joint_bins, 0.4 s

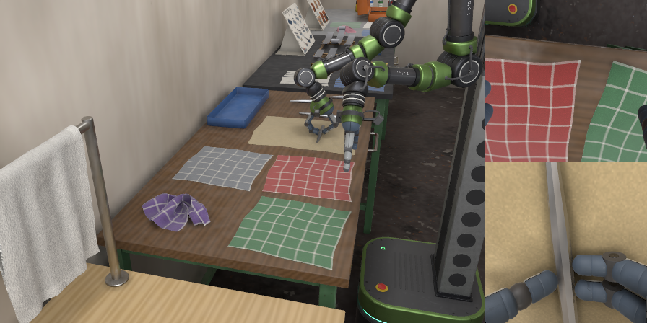R joints -25 21 50 17 -107 25, 447 -18 846, 0 0 -100, 100 -1 0, 12, tips 0 -15 128, 12 14 131, -12 14 131. L joints 33 -17 117 -33 -78 -122, 310 440 983, 0 0 -100, 0 100 0, 126, tips 0 75 145, 12 -74 147, -12 -74 147. Torso joints 813. Base. Camera 252 1702 1585, 26 -86 -45, -96 -28 -3

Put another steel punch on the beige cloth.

128 128 129 128 128 128 56 128 124 129 128 133 128 128 133 128 128 128 128 128 128 128 255 128 128 128 128 128 128 128 128 128 128 128 128 128
